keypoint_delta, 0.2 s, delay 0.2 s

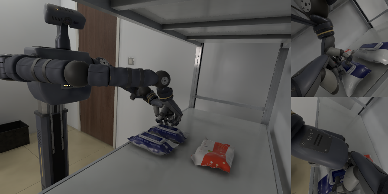R 116 286 679, -23 97 -8, 91 24 33, 28, tips 16 17 107, 16 77 107, 6 44 74, -10 40 67, -21 39 60. L 119 280 704, 34 85 -42, -53 53 66, 0, tips 21 -44 80, 17 -48 125, 6 -44 74, -10 -40 66, -22 -39 60. Camera 328, 2 22 97, 100 -7 0

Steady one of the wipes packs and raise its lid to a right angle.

R498501491503501503495499500t500500500i500500500m500500499r500500499l500500500 L503514498496502504496503503t500500501i501505498m500500500r500500500l500500500
